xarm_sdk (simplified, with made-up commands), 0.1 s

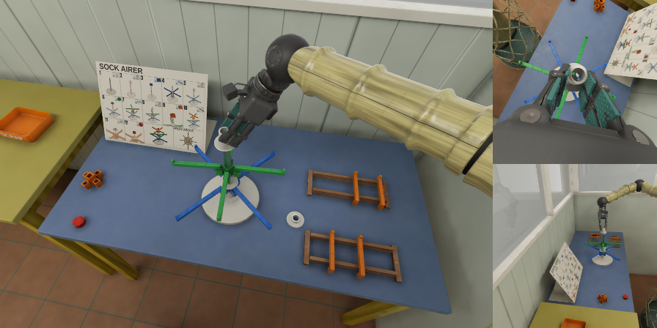R 697 -157 1074, -13 48 -87, 97 25 -1, 28. Camera 273 -302 1552, 58 14 -80, 25 -97 1
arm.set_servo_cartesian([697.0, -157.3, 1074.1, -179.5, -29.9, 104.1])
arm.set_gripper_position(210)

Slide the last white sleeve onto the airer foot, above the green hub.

arm.set_servo_cartesian([696.6, -157.7, 1064.3, -179.6, -29.8, 104.1])
arm.set_gripper_position(0)
